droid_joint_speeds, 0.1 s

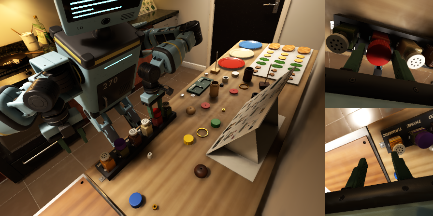R joints 111 84 -64 131 -76 105 -122, 340 -375 1037, 0 1 -100, 16 99 1, 48. L joints 127 10 -101 109 -82 78 98, 384 -23 943, 1 0 -100, 1 -100 0, 53. Torso joints 415. Base. Camera 843 -455 1479, -53 56 -64, 77 62 -10

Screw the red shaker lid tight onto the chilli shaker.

[0.00, 0.01, 0.00, 0.01, 0.00, 0.00, 0.00, 0.56, 0.07, -0.02, -0.06, 0.01, 0.03, -0.06, 2.01, 0.52, 0.000, 0.000, 0.000, 0.00]
